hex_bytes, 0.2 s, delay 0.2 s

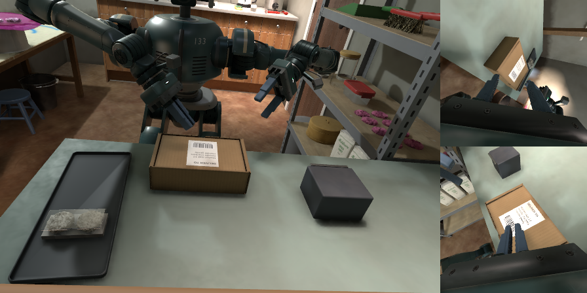R -44 331 591, 67 72 -18, -25 -1 -97, 8. L 150 298 668, -56 58 -60, -46 -81 -36, 60. Base. Camera 463, 6 55 83, 99 -11 0

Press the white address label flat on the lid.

78C8F265E77180289275080080080080080080074D800800800
